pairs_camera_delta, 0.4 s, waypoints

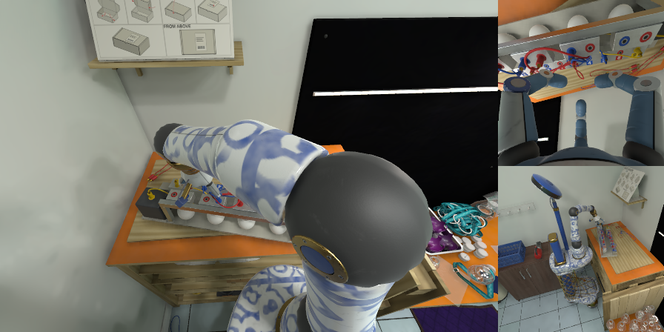R -124 51 613, 7 38 92, -65 -69 33, 45, tips 0 -31 133, 26 15 133, -26 15 133. Base. Head -3 46. Camera 1597, 0 -70 -72

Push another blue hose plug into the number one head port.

position x=+0 y=+0 z=+0 rotation rx=-0.1 ry=+0.4 rz=-0.1 grip=+1 thumb thumb_x=+0 thumb_y=+0 thumb_z=+0 index index_x=+0 index_y=+1 index_z=+0 middle middle_x=+0 middle_y=+0 middle_z=+0 | base forward=+0 left=+1 turn_left=+0.6 | head pan=-0.8 tilt=+0.1
